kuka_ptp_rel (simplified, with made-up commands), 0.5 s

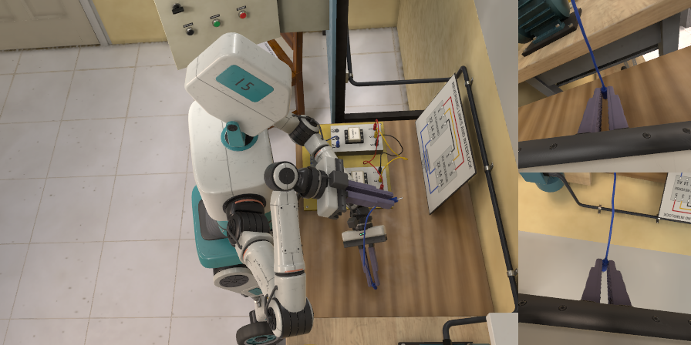R joints 148 67 -75 126 -90 107 -118, 378 -316 579, 87 -15 -46, 17 99 0, 10. L joints 45 -5 -77 70 -104 32 -58, 387 -308 41, 1 -88 -47, -95 14 -28, 11. Torso joints 361. Base. Camera 122 -899 1708, -1 54 -84, 98 -15 -11

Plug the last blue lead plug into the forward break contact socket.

R: PTP_REL {A1 -0.02, A2 0.05, A3 0.00, A4 -0.01, A5 -0.01, A6 -0.02, A7 -0.04}
R: GRIP(0.2)
L: PTP_REL {A1 5.60, A2 12.04, A3 3.69, A4 24.53, A5 -19.20, A6 16.56, A7 40.88}
L: GRIP(0.0)
